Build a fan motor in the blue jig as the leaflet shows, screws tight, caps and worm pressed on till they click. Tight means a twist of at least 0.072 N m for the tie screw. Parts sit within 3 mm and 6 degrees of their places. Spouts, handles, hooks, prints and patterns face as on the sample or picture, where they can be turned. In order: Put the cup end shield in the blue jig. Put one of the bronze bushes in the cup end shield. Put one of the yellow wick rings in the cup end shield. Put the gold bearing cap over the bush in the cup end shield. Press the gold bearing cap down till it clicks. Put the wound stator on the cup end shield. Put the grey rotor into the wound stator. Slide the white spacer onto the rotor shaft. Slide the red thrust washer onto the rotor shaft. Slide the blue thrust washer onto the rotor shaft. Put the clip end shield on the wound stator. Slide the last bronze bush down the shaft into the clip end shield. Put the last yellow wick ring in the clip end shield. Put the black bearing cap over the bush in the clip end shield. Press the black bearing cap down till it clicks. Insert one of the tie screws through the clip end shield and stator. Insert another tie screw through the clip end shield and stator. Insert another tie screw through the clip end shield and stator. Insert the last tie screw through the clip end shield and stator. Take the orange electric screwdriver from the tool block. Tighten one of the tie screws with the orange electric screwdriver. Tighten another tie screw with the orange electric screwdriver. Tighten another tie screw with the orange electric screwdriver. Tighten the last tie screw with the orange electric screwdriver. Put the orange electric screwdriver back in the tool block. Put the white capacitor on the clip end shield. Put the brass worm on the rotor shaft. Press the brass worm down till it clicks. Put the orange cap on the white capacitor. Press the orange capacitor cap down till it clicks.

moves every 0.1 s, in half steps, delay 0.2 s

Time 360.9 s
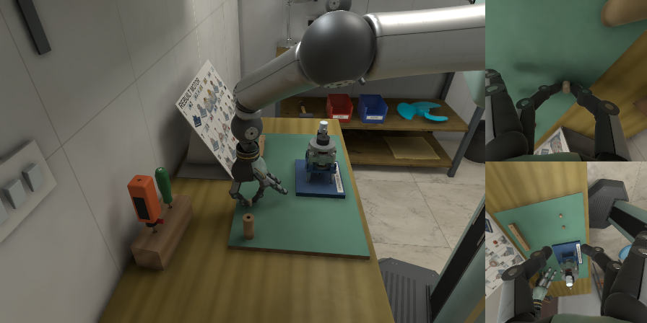C536 R568595491496598483597499474045t500468645i523602629m500531647r477603629e630497543 L500646406500600500408500461012t500515645i523400632m500485646r477398629e533531355

Lt500498499i500498498m500503499r500501501
Li500499499r500504503
Li500501500r500504504
Lr500505504
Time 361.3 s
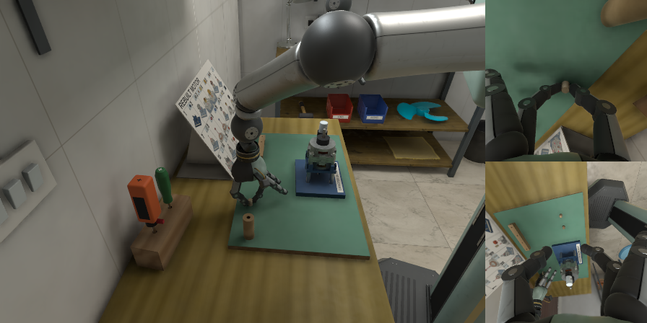C536 R568595491496598483597499474045t500468645i523602629m500531647r477603629e630497543 L500646406500600500408500461010t500514645i523401632m500486647r477399630e533531355

hold
hold
L504486499i500497497r500502501
L504468499
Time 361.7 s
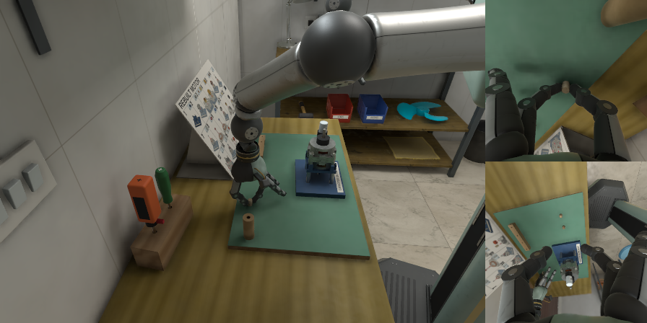C536 R568595491496598483597499474045t500468645i523602629m500531647r477603629e630497543 L500646406500600500408500461010t500514645i523405636m500486647r477404634e533531355

L510444503501498502500
L520422508500496500500e504456488
L536402516500496500500e506444488
L554396525500494500500e509442491
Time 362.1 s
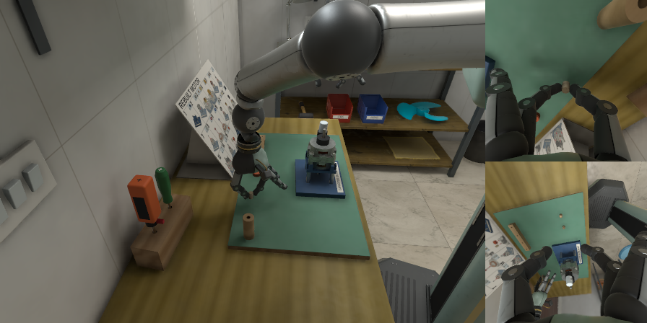C536 R568595491496598483597499475045t500468645i523602629m500531647r477603629e630497543 L501635407500600500409500459010t500514645i523406637m500486647r477405635e533525351

L570400534500494497500
L582408540500494497500
L590420544500492497500
L597428547502492499500
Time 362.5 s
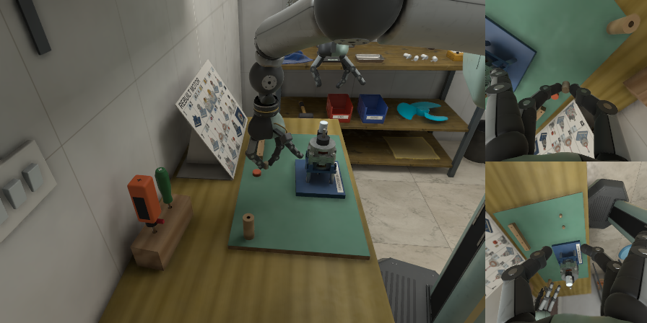C536 R568595491496598483597499474045t500468645i523602629m500531647r477603629e630498543 L515613414500600501410500455010t500514645i523406637m500486647r477405635e536513349

L599438547502494499500e509450533
L602444548500494497500e511442546
L596456545499494498500e507460549
L585470538e503480542
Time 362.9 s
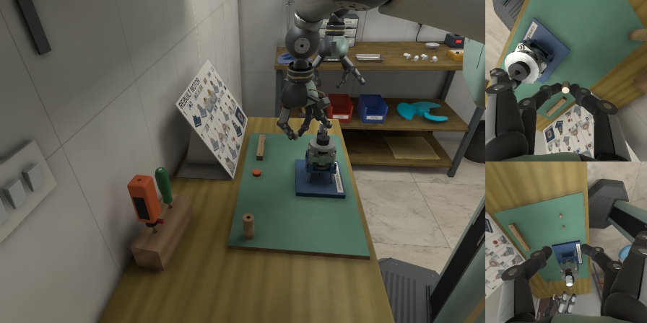C536 R568595491496598483597499475045t500468645i523602629m500531647r477603629e630497543 L537599425500600502413501451010t500514645i523406637m500486647r477405635e538502355

L567482529500498497500e502490538
L548492520
L528504512
L512512504
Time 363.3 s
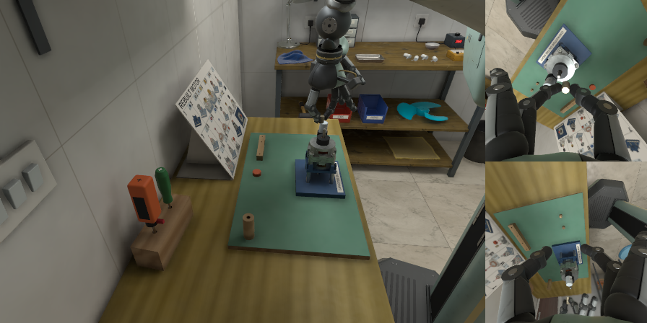C536 R568595491496598483597499475045t500468645i523602629m500531647r477603629e630497543 L551595432500600502414501449010t500514645i523406637m500486647r477405635e538499363

hold
L502502499
hold
hold
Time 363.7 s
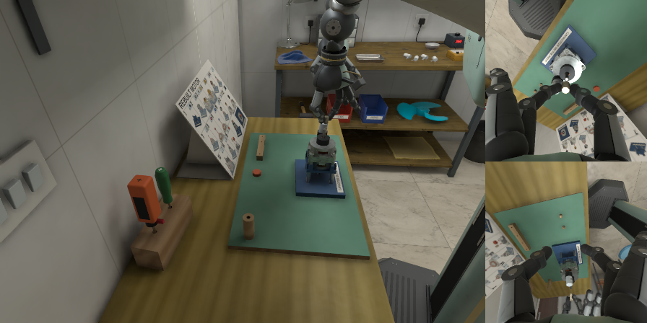C536 R568595491496598483597499475045t500468645i523602629m500531647r477603629e630497543 L553597433501600502414502449010t500514645i523406637m500486647r477405635e538500364

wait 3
L500506497
L500512497499500498500
L500514497
L502514499499500498500
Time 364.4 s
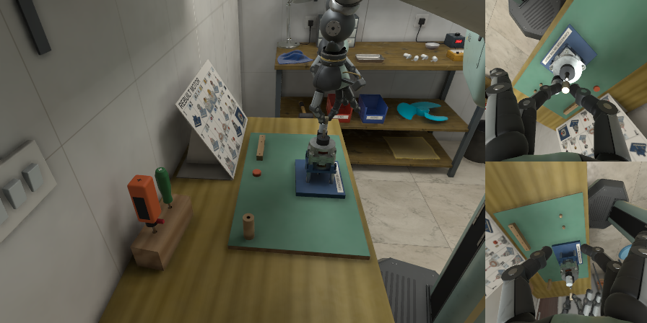C536 R568595491496598483597499474045t500468645i523602629m500531647r477603629e630497543 L553598433501600502414502449010t500514645i523406637m500486647r477405635e537501364

L503512498
L503508498
L502506499
L502504499
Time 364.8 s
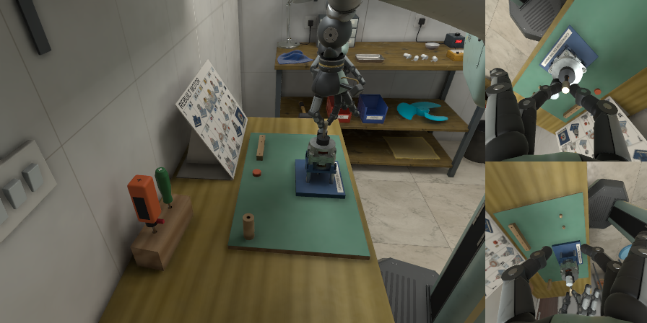C536 R568595491496598483597499474045t500468645i523602629m500531647r477603629e630497543 L553601433502600501414503449010t500514645i523406637m500486647r477405635e537503365

hold
hold
hold
hold
hold
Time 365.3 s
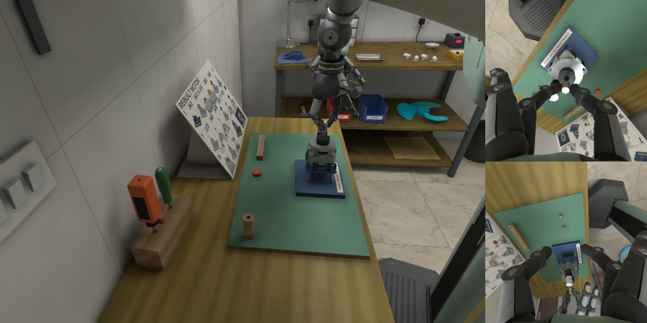C536 R568595491496598483597499474045t500468645i523602629m500531647r477603629e630497543 L553602433502600501414503449010t500514645i523406637m500486647r477405635e537503365

L502504499
L502508499
L502508499
L502506499
hold
